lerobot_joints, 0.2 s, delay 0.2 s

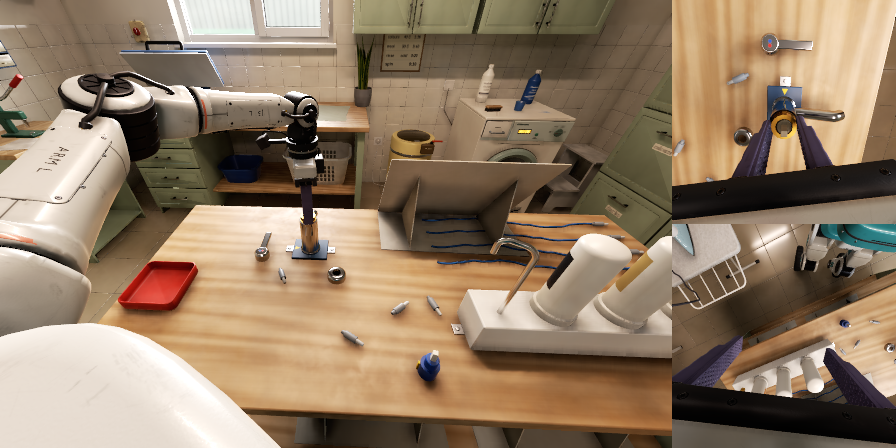R joints 154 33 -126 71 -43 112 -149, 418 -268 481, 0 0 -100, 0 100 0, 128. L joints 109 50 -122 65 -72 80 145, 550 429 131, 0 0 -100, 72 69 0, 38. Torso joints 389. Head 35 38. Camera 140 50 531, 64 45 -62, 58 -82 0
{"right_j1.pos": 154.4, "right_j2.pos": 32.8, "right_j3.pos": -125.6, "right_j4.pos": 71.3, "right_j5.pos": -43.4, "right_j6.pos": 112.3, "right_j7.pos": -149.2, "right_grip.pos": 100, "left_j1.pos": 109.2, "left_j2.pos": 49.5, "left_j3.pos": -121.9, "left_j4.pos": 65.5, "left_j5.pos": -71.6, "left_j6.pos": 80.2, "left_j7.pos": 144.6, "left_grip.pos": 30, "t1.pos": 389.3, "pan.pos": 35.2, "tilt.pos": 38.0}

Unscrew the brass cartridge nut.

{"right_j1.pos": 154.4, "right_j2.pos": 32.9, "right_j3.pos": -125.6, "right_j4.pos": 71.4, "right_j5.pos": -43.4, "right_j6.pos": 112.2, "right_j7.pos": -149.1, "right_grip.pos": 100, "left_j1.pos": 110.0, "left_j2.pos": 49.2, "left_j3.pos": -123.4, "left_j4.pos": 65.8, "left_j5.pos": -70.6, "left_j6.pos": 79.5, "left_j7.pos": 160.5, "left_grip.pos": 41, "t1.pos": 389.6, "pan.pos": 35.1, "tilt.pos": 38.0}
